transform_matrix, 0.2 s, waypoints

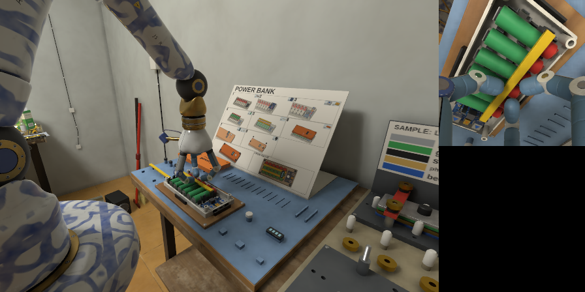R 410 128 902, 1 -1 -100, 97 23 1, 20, tips 0 -18 132, 15 9 132, -15 9 133. Base. Camera 197 -349 1184, 48 81 -33, 86 -51 -1
matrix: -0.226 0.974 0.008 0.410 0.974 0.226 -0.006 0.128 -0.008 0.007 -1.000 0.902; gripper: 0.020; thumb: 0.000 -0.018 0.132; index: 0.015 0.009 0.132; middle: -0.015 0.009 0.133
base: 0.000 0.000 0.000

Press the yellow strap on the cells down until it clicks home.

matrix: -0.225 0.974 0.008 0.409 0.974 0.225 -0.007 0.129 -0.008 0.006 -1.000 0.904; gripper: 0.011; thumb: 0.000 -0.014 0.132; index: 0.012 0.006 0.132; middle: -0.011 0.006 0.133
